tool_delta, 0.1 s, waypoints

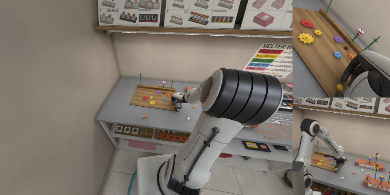R 251 674 555, 0 100 0, -18 0 98, 15, tips 24 40 154, 24 93 157, 9 61 105, -14 57 94, -31 56 84. Base. Camera 689, 0 71 71, 100 0 0

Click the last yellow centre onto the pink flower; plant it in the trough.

R500500500500500499493t500504500i500494500m500500501r500500501l501500500 B500500500
